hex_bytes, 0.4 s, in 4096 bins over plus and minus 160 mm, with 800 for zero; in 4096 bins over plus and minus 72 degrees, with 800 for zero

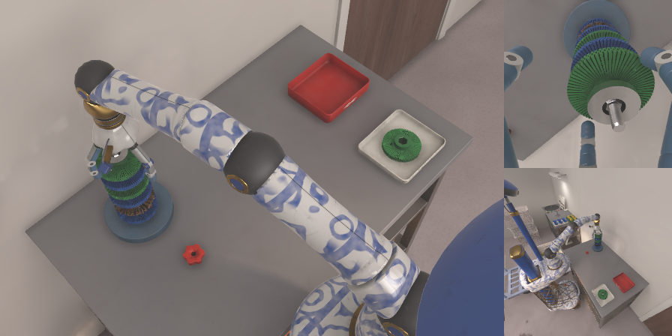R -295 977 657, -2 100 1, -83 -2 55, 114, tips 0 -66 148, 55 32 148, -56 32 148. Base. Camera 1232, -3 84 54, 100 3 0

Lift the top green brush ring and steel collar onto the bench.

8097F589A8008008002408008098007F88087FF8027FD7FF800800800
